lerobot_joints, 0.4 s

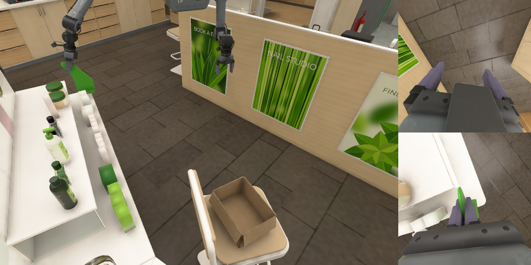R joints 47 100 -90 66 -44 3 -21, 174 -871 227, -2 -35 -94, -100 5 0, 9. L joints 7 -1 -18 100 3 -107 16, 448 120 161, 0 0 -100, 0 -100 0, 94. Torso joints 645. Base. Camera 1784 -553 933, -70 25 -67, 34 94 0
{"right_j1.pos": 46.6, "right_j2.pos": 99.7, "right_j3.pos": -90.2, "right_j4.pos": 66.4, "right_j5.pos": -43.6, "right_j6.pos": 3.0, "right_j7.pos": -20.9, "right_grip.pos": 10, "left_j1.pos": 6.9, "left_j2.pos": -1.5, "left_j3.pos": -18.1, "left_j4.pos": 99.8, "left_j5.pos": 2.7, "left_j6.pos": -106.8, "left_j7.pos": 15.6, "left_grip.pos": 100, "t1.pos": 645.0, "forward.pos": 0.0, "left.pos": 0.0, "turn_left.pos": 0.0}

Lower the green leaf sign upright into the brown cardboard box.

{"right_j1.pos": 51.4, "right_j2.pos": 111.1, "right_j3.pos": -94.6, "right_j4.pos": 93.5, "right_j5.pos": -43.6, "right_j6.pos": -8.9, "right_j7.pos": -13.3, "right_grip.pos": 0, "left_j1.pos": 6.9, "left_j2.pos": -1.5, "left_j3.pos": -18.1, "left_j4.pos": 99.9, "left_j5.pos": 2.7, "left_j6.pos": -106.9, "left_j7.pos": 15.6, "left_grip.pos": 100, "t1.pos": 644.0, "forward.pos": 0.1, "left.pos": 0.1, "turn_left.pos": 0.0}
